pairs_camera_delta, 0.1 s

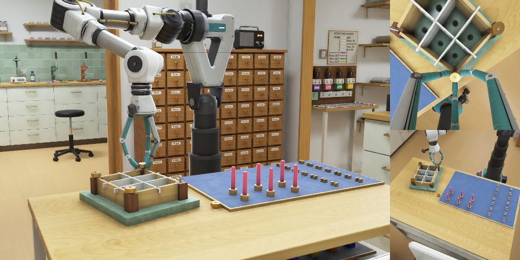R -153 99 1295, 0 99 16, -75 -10 65, 28, tips 0 -20 199, 17 10 199, -18 10 199. Base. Camera 1145, 0 -99 -16

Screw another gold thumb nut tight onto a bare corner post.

position x=+0 y=+0 z=+0 grip=-10 thumb thumb_x=+0 thumb_y=+4 thumb_z=+0 index index_x=-5 index_y=-3 index_z=-1 middle middle_x=+5 middle_y=-3 middle_z=-1 | base forward=+0 left=+0 turn_left=+0.0
